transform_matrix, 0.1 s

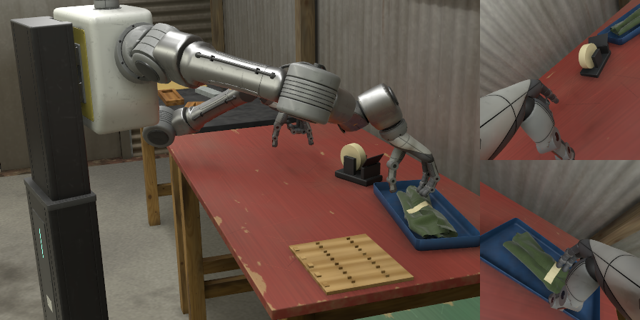R 604 -469 86, -13 6 -99, 89 -42 -14, 54, tips 13 16 134, 25 85 135, 7 86 135, -12 87 131. L 625 56 74, 0 0 -100, -93 36 0, 65, tips 10 5 133, 16 -107 136, 7 -47 80, -11 -44 71. Base. Camera -512 -1651 680, 46 83 -31, 87 -50 -4
right matrix: 0.429 0.894 -0.128 0.604 0.903 -0.425 0.061 -0.469 0.000 -0.141 -0.990 0.086; gripper: 0.054; thumb: 0.013 0.016 0.134; index: 0.025 0.085 0.135; middle: 0.007 0.086 0.135; ring: -0.012 0.087 0.131
left matrix: -0.360 -0.933 -0.003 0.625 -0.933 0.360 -0.002 0.056 0.003 0.002 -1.000 0.074; gripper: 0.065; thumb: 0.010 0.005 0.133; index: 0.016 -0.107 0.136; middle: 0.007 -0.047 0.080; ring: -0.011 -0.044 0.071
base: 0.000 0.000 0.000

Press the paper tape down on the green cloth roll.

right matrix: 0.430 0.894 -0.126 0.604 0.903 -0.425 0.059 -0.469 -0.001 -0.140 -0.990 0.086; gripper: 0.053; thumb: 0.013 0.015 0.134; index: 0.025 0.086 0.135; middle: 0.007 0.085 0.135
left matrix: -0.360 -0.933 -0.003 0.625 -0.933 0.360 -0.003 0.056 0.004 0.001 -1.000 0.074; thumb: 0.009 0.005 0.133; index: 0.016 -0.107 0.135; ring: -0.011 -0.043 0.071
